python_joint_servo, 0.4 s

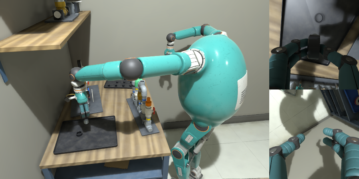R joints 75 73 -69 116 88 -82 42, 405 -250 144, 1 0 -100, 95 31 1, 37, tips 0 -28 145, 12 26 146, -12 26 147. L joints 59 97 -69 73 -73 74 -37, 387 630 147, 0 -1 -100, 90 -44 1, 15, tips 0 16 144, 12 -16 146, -12 -16 146. Torso joints 483. Base. Camera -357 1054 745, 58 -65 -49, -76 -65 -3
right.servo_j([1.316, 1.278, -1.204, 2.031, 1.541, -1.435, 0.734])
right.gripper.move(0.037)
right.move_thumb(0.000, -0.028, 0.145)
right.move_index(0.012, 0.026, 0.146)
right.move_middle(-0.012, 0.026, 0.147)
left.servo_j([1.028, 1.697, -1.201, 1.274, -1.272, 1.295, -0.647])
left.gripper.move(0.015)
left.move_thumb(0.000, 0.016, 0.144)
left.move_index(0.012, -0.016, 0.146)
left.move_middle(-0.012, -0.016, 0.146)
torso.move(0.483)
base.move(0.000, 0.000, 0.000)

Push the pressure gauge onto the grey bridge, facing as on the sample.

right.gripper.move(0.038)
right.move_index(0.012, 0.027, 0.147)
right.move_middle(-0.012, 0.027, 0.147)
left.servo_j([1.054, 1.961, -1.118, 1.705, -1.221, 1.346, -0.845])
left.gripper.move(0.001)
left.move_thumb(0.000, -0.012, 0.128)
left.move_index(0.012, 0.008, 0.135)
left.move_middle(-0.012, 0.008, 0.135)
